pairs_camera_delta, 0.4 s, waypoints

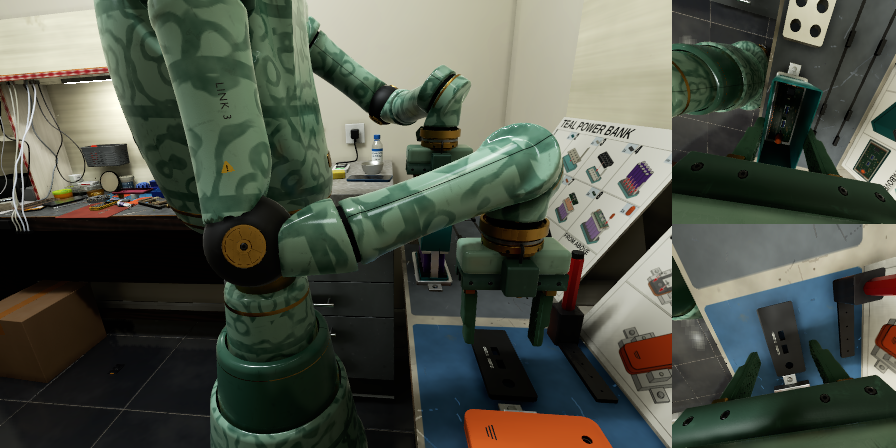R 208 136 442, 7 94 33, 99 -2 -16, 68. L 188 -27 676, 2 93 36, 99 3 -12, 51. Base. Camera 338, -6 -94 -33

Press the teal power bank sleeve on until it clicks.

R: position x=+0 y=+0 z=+0 | L: position x=-2 y=+8 z=+4 rotation rx=-1.8 ry=+0.8 rz=-1.9 grip=-9 | base forward=+0 left=+0 turn_left=+0.0
